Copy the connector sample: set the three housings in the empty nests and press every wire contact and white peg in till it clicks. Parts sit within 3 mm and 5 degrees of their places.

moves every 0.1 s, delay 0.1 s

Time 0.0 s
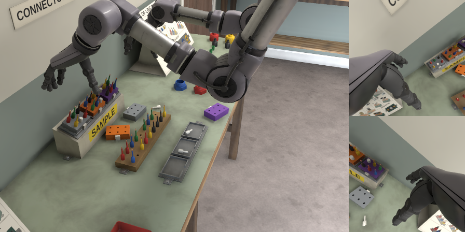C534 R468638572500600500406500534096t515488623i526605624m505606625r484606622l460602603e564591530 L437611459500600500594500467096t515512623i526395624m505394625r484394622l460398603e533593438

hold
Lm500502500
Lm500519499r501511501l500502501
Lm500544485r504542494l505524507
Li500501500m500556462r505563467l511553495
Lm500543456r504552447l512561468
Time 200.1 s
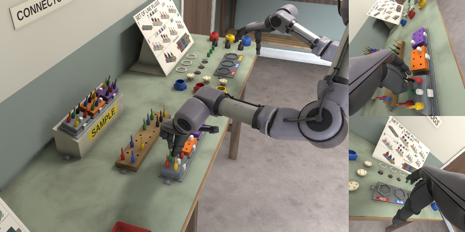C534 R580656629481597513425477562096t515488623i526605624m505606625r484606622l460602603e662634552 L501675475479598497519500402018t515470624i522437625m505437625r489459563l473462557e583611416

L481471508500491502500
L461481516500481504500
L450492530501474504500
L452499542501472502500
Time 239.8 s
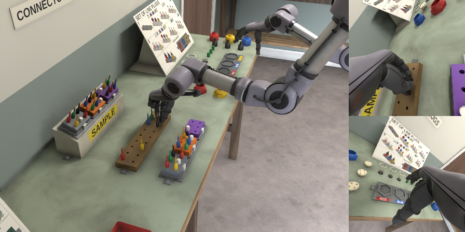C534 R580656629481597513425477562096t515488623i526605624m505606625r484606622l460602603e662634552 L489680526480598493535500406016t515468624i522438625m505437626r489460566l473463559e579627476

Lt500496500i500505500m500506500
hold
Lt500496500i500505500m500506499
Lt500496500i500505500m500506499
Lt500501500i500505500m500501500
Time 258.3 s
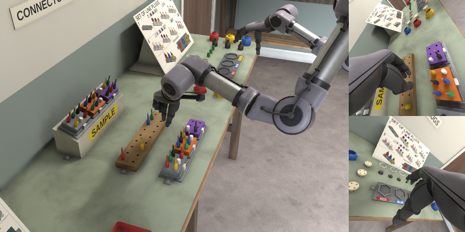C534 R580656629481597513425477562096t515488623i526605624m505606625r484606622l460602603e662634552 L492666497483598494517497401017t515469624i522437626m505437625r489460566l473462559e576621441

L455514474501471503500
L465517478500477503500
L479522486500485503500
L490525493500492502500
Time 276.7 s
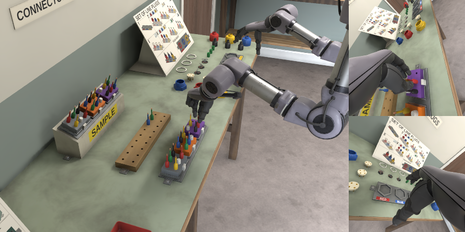C534 R580656629481597513425477562096t515488623i526605624m505606625r484606622l460602603e662634552 L522671515479598496518500402016t515469625i522437626m505437625r489460565l473462558e604634455

L454483514500487500500
L441493519500484500500
L438498521500483500500
L440504522500484500500
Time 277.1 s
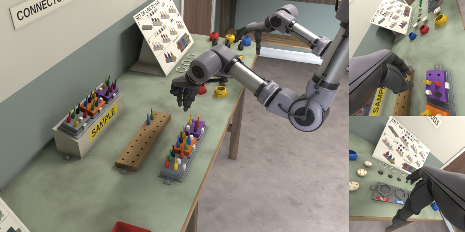C534 R580655629481597513425477562096t515488623i526605624m505606625r484606622l460602603e662634552 L506663519480598493533500406016t515469625i522437626m505437625r489460566l473462560e591632464

L443508523500485501500
L457516519500489501500
L473523513500493501500
L488528506
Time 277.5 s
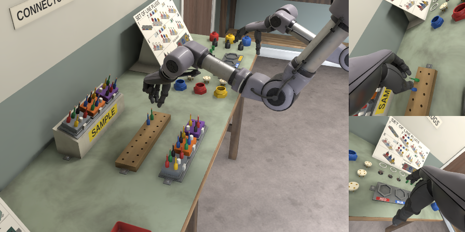C534 R580655629481597513425477562096t515488623i526605624m505606625r484606622l460602603e662634552 L483666528483598490551500414016t515469625i522437626m505437625r489460566l473462560e576626480

L497528502
L501527500
L501524500
L500515500
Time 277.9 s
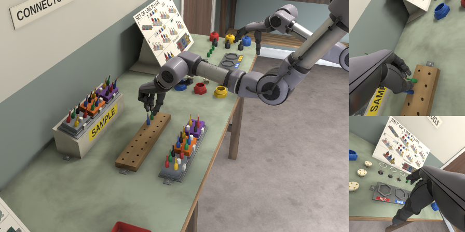C534 R580656629481597513425477562096t515488623i526605624m505606625r484606622l460602603e662634552 L480677529483598489554500416016t515469625i522437626m505437625r489460566l473462560e574624483

hold
hold
hold
Lt500496500i500504500m500504500
Lt500494500i499506500m500505500
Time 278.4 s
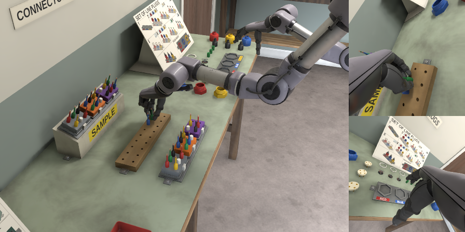C534 R580656629481597513425477562096t515488623i526605624m505606625r484606622l460602603e662634552 L480680529482598489554500416015t515468625i522438626m505438625r489460566l473462560e574624484

Li499506500m500505500
Lt500494500i499506500m500505500
Lt500499500m500501500
Lt502486495i499508497m500506497r500500499l500500499
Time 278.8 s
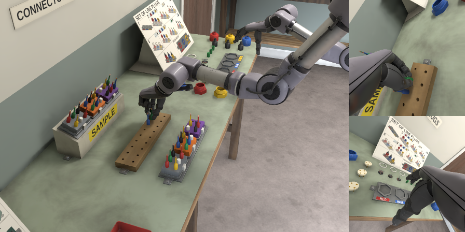C534 R580656629481597513425477562096t515488623i526605624m505606625r484606622l460602603e662634552 L480680529482598489554500416006t515464625i521443626m505442626r489460566l473462560e574624484

Lt504472487i499513493m500512493r500500497l500500497
Lt505463480i499518491m500516490
L500496500t505466482m500516491r500500497
L500488500i498519492m500517491r500500497l500500498
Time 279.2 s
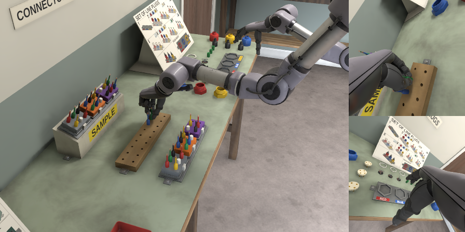C534 R580656629481597513425477562096t515488623i526605624m505606625r484606622l460602603e662634552 L480680529482598489554500416002t515460624i521444625m505443625r489460563l473462557e574624484

L504481501i498520491l500500498
L513479502500501500500t504468483r500500497l500500498
L527481502500502500500r500499497l500500498
L544484500499503500500
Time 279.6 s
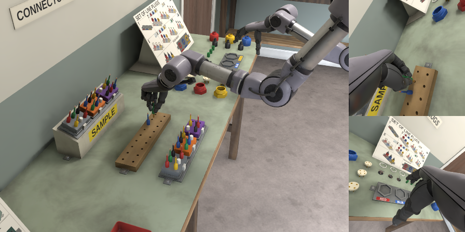C534 R580655629481597513425477562096t515488623i526605624m505606625r484606622l460602603e662634552 L484673530482598489553500415002t515460624i521444625m505443625r489460560l473462555e576625483

L554487496r500499498l500499498
L558488492500502500500
L554490488r500499498l500499498
L550493485500500499500
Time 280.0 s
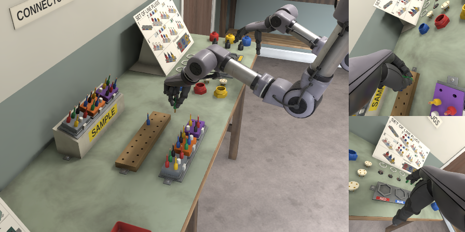C534 R580656629481597513425477562096t515488623i526605624m505606625r484606622l460602603e662634552 L505667528481598489550501414002t515460624i521444625m505443625r488459557l473461553e594632479

L537502488500499499500
L520512493m500518490r500499499l500499499
L507516498
L500511500
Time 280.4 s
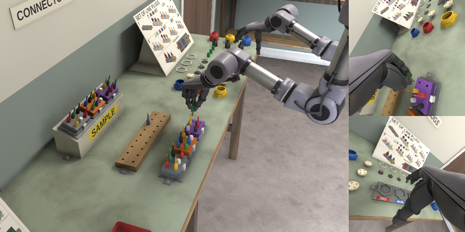C534 R580656629481597513425477562096t515488623i526605624m505606625r484606622l460602603e662634552 L518669524481598490551501414002t515460624i521444625m505443625r488457556l472461551e609635475

L500505500
hold
hold
hold
L499504501
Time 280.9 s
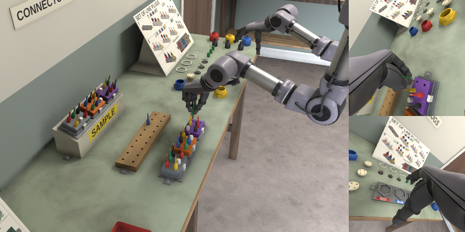C534 R580656629481597513425477562096t515488623i526605624m505606625r484606622l460602603e662634552 L518671524482598489551500414002t515460624i521444625m505443625r488457555l472460551e610635475

L500508501
L500509500
L500507500
L500506500
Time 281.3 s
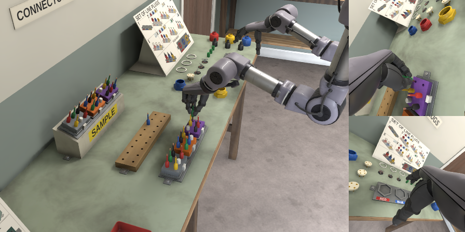C534 R580656629481597513425477562096t515488623i526605624m505606625r484606622l460602603e662634552 L518673524482598489551500414002t515460624i521444625m505443625r488457555l472460551e610635474

L500506500
hold
hold
hold
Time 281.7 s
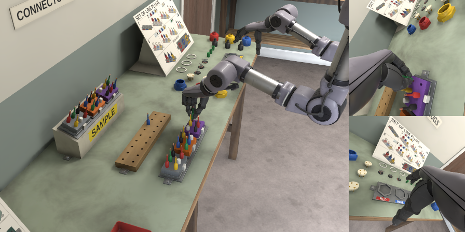C534 R580656629481597513425477562096t515488623i526605624m505606625r484606622l460602603e662634552 L518676524482598489551500414002t515460624i521444625m505443625r488457555l472460551e610635474

L500504500
L501509500
L503513499
L505514498
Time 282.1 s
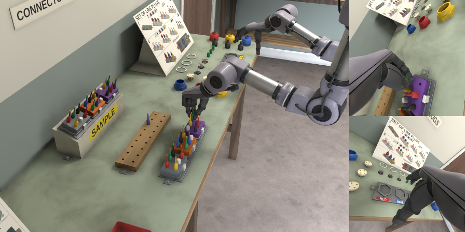C534 R580656629481597513425477562096t515488623i526605624m505606625r484606622l460602603e662634552 L518677524481598489551500414002t515460624i521444625m505443625r488457555l472460551e610635474

L507516498
L509518497
L509518498t506467482i499518492m500517491
hold
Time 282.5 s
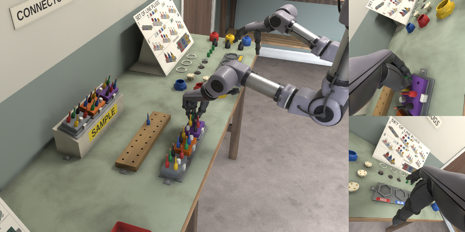C534 R579655629481597513425477562096t515488623i526605624m505606625r484606622l460602603e662633552 L518679523480597490551502414001t514461624i521446625m505443625r488457555l472460551e612635473

L509517498
hold
L508515498
L504508500
L500500502
L499497503
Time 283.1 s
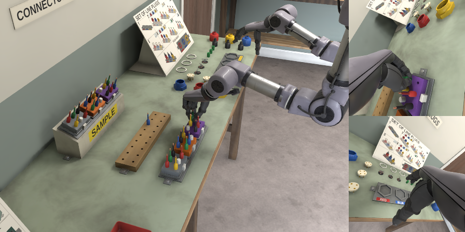C534 R579656629481597513425477562096t515488623i526605624m505606625r484606622l460602603e662634552 L518679523480597490551502414001t514461623i521446625m505443625r488457555l472460551e612635473

L499495502
hold
hold
hold
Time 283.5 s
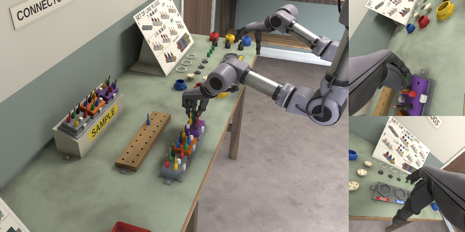C534 R580655629481597513425477562096t515488623i526605624m505606625r484606622l460602603e662634552 L518678524482598489551500414002t514461623i521445625m505443625r488457555l472460551e610635474

L499501501t504474489i499514494m500513494
L499503501t501491497i500505498m500505498
Lt500501500i500499500m500499500
hold
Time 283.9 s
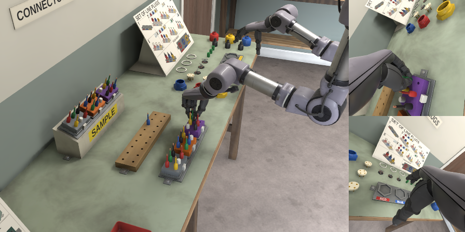C534 R580655629481597513425477562096t515488623i526605624m505606625r484606622l460602603e662634552 L518678524482598489551500414003t514461624i521445625m505442625r488457555l472460551e610635474

Li500499500
Lt500499499i500499500m500499499
Lt501501499i500496500m500497500
Lt501504500i501492500m500494500r500501503l500501502
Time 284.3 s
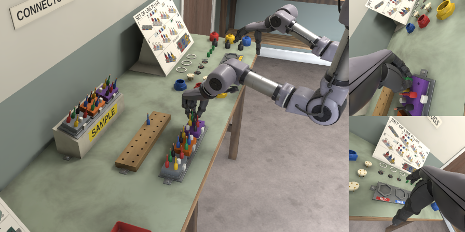C534 R580656629481597513425477562096t515488623i526605624m505606625r484606622l460602603e662634552 L518678524482598489551500414007t514464624i521444625m505441625r488457555l472460551e610635474

Lt502504500i501494500m500496500r500503506l500501504
Lt501504500m500499500r500502507l500501504
Lt501502500r500502506l500501505
L500495500t500500501r500500505l500501504
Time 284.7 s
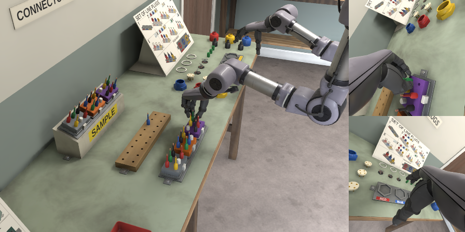C534 R580655629481597513425477562096t515488623i526605624m505606625r484606622l460602603e662634552 L518678524482598489551500414017t515469624i522437625m505436625r489459561l473461554e610635474

L500484500l500501504
L499473500r500500502
L497466501
L483471503500501500500
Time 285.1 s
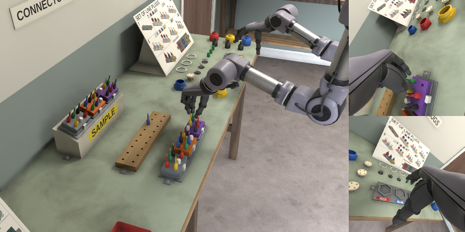C534 R580656629481597513425477562096t515488623i526605624m505606625r484606622l460602603e662634552 L518673524481598490551501414017t515469625i522437625m505437625r489460565l473462559e610635475

L462485507499502500500
L444499506
L436507502
L437512495500498500500
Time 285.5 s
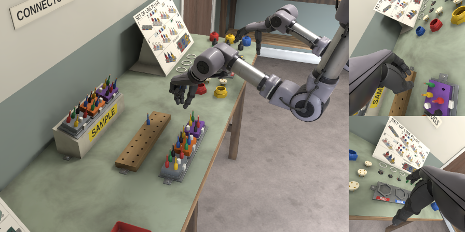C534 R580656629481597513425477562096t515488623i526605624m505606625r484606622l460602603e662634552 L505665526481598489549500413016t515469625i522437625m505437625r489460566l473462559e595633477

L441515489501496500500
L452517488501496500500
L469521490501497501500
L487524494
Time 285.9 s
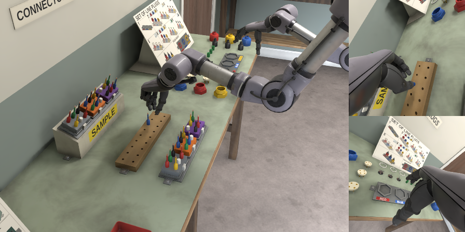C534 R580655629481597513425477562096t515488623i526605624m505606625r484606622l460602603e662634552 L481671523483598489553499415016t515469625i522437625m505437625r489460566l473462559e575625477

L498525498
L501519500
L500509500
hold
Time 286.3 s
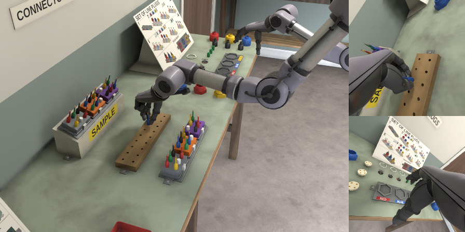C534 R580656629481597513425477562096t515488623i526605624m505606625r484606622l460602603e662634552 L478680521482598489554500416016t515469625i522437625m505437625r489460566l473462559e572624478

hold
hold
Lt500496500i500503500m500503500
Lt500494500i500504500m500505500
Li500505500
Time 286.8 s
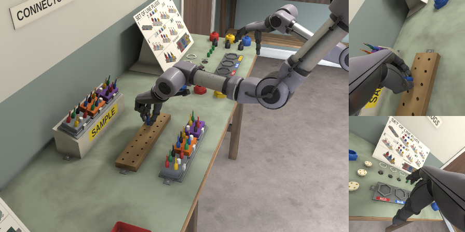C534 R580656629481597513425477562096t515488623i526605624m505606625r484606622l460602603e662634552 L477680521482598489554500416015t515468625i522438625m505438625r489460566l473462559e573624478

Lt500494500i500505500m500505500
Lt500498500i500505500m500505500
Lt500497499i500501500m500501500
Lt502484494i500506497m500506497r500500499l500500499
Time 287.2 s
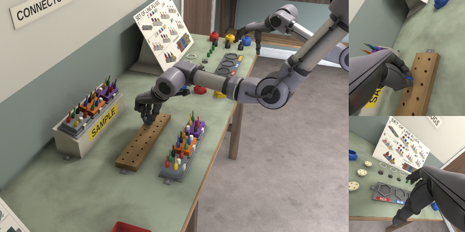C534 R580656629481597513425477562096t515488623i526605624m505606625r484606622l460602603e662634552 L477680521482598489554501416006t515464625i521442626m505443626r489460566l473462559e573624478

Lt504470486i499512494m500511493r500500497l500500497
Lt505464481i499518492m500516491
Lm500516491r500500497
L500496501t504467483i498519492r500500497l500500498
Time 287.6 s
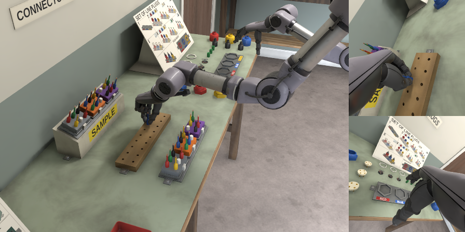C534 R580656629481597513425477562096t515488623i526605624m505606625r484606622l460602603e662634552 L478680521482598489554500416002t515460624i521442625m505443625r489460563l473462557e573624478

L500488500t504468483l500500498
L504481501500501500500m500516491r500500497l500500498
L513477503500503499500r500499497l500499498
L527476505500507499500
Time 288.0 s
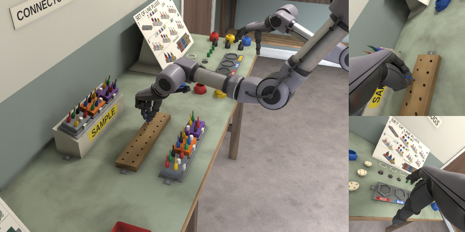C534 R580656629481597513425477562096t515488623i526605624m505606625r484606622l460602603e662634552 L478676521482598489553501415002t515460624i521443625m505443625r489460560l473462555e573625477

L542476506500510499500r500499498l500499498
L553478504500513499500
L557480501500514499500r500499498l500499498
L558481498500514499500
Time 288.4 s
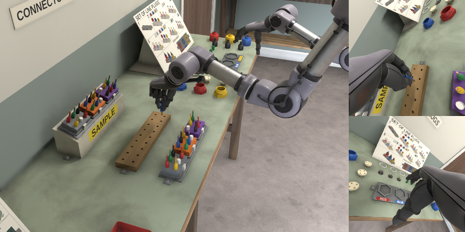C534 R580656629481597513425477562096t515488623i526605624m505606625r484606622l460602603e662634552 L493666523481598491542500409002t515460624i521443625m505443625r488459557l473461552e583629472

L560481495500513499500
L553487494500512500500
L546496493500511500500
L532509495500508499500
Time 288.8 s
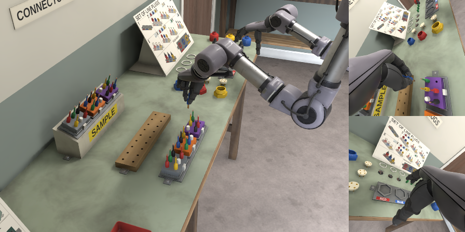C534 R580656629481597513425477562096t515488623i526605624m505606625r484606622l460602603e662634552 L516659522479598495525500403002t515460624i521443625m505443625r488458556l472461551e598634466

L515520497
L504526499
L499526500
L500520500
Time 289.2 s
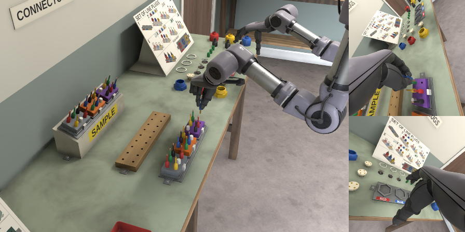C534 R580656629481597513425477562096t515488623i526605624m505606625r484606622l460602603e662634552 L525665521480598496518500402002t515460624i521443625m505443625r488458556l472461551e606635463

L500512500
L500505500
hold
hold
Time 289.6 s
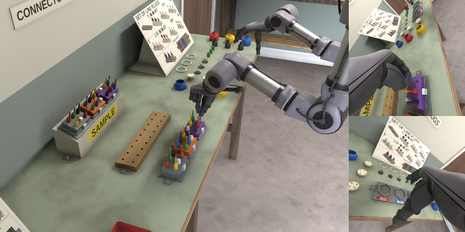C534 R580656629481597513425477562096t515488623i526605624m505606625r484606622l460602603e662634552 L524671521480598496518500402002t515460624i521443625m505443625r488458556l472461551e607635463

hold
L501504501
L501508501
L501509500
L500507500
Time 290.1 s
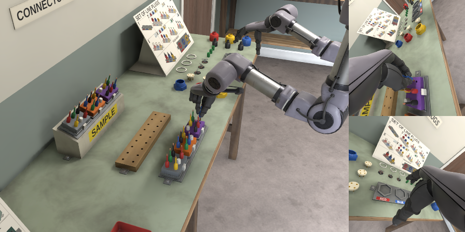C534 R580656629481597513425477562096t515488623i526605624m505606625r484606622l460602603e662634552 L525673521480598496518500402002t515460624i521443625m505443625r488458556l472461551e607635463

L499505500
L500505500
hold
hold
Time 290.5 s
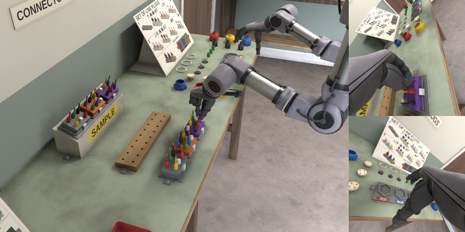C534 R580656629481597513425477562096t515488623i526605624m505606625r484606622l460602603e662634552 L525675521480598496518500402002t515460624i521443625m505443625r488458556l472461551e608635463

hold
Lt505469484m500517490r500499500l500499500
hold
L500503500
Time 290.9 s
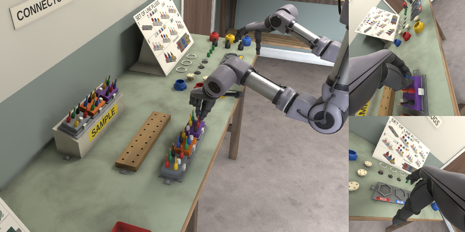C534 R580656629481597513425477562096t515488623i526605624m505606625r484606622l460602603e662634552 L525676521480598496518500402002t515460624i521443625m505444625r488457556l472460551e608635463

L500507500
L502511499
L504513498
L506514497
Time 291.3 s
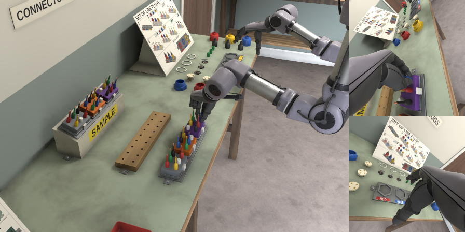C534 R580656629481597513425477562096t515488623i526605624m505606625r484606622l460602603e662634552 L525678521479598496518500402002t515460624i521443625m505444624r488457556l472460551e608635463

L507517497500500500500
L509519496t505467482i499517492m500515492
hold
hold
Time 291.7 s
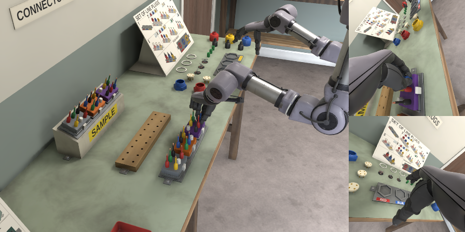C534 R579655629481597513425477562096t515488623i526605624m505606625r484606622l460602603e662633552 L525679520477597498519502402001t515460624i521444624m505444624r488457556l472460551e611635462

hold
L504508500
L500500503
L499497503
